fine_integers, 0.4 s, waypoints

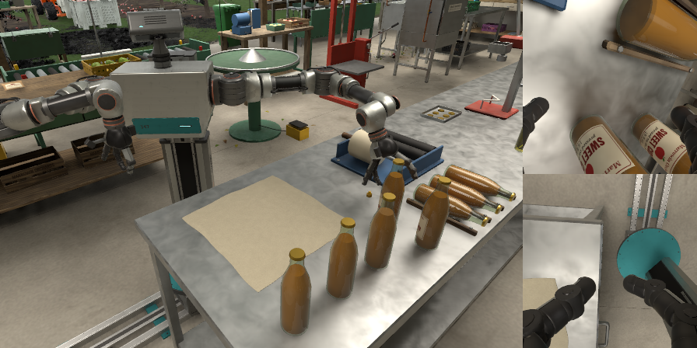R 418 -66 189, 0 0 -100, -68 -73 0, 24, tips 0 -22 145, 23 103 129, 0 19 146, -23 103 129. L 371 826 108, 31 40 -86, 51 69 51, 109, tips 0 65 145, 23 -103 129, 0 -62 147, -23 -103 129. Base. Camera 1387 394 742, -86 -2 -51, -1 100 -2
41849,-6554,18949,-29220,11485,-22,2356,0,-2183,14481,2303,10273,12911,0,1943,14649,-2303,10272,12912,37051,82574,10793,8998,27279,7385,10946,0,6495,14544,2303,-10250,12903,0,-6221,14682,-2303,-10253,12901,0,0,0

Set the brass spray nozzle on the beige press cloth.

41904,-6535,18958,-29221,11486,-21,2321,0,-2122,14445,2303,10308,12904,0,2027,14615,-2303,10308,12904,36020,81129,10149,8782,28224,5663,8435,0,5474,14461,2303,-10171,12985,0,-4503,14678,-2303,-10171,12985,7,5,-3
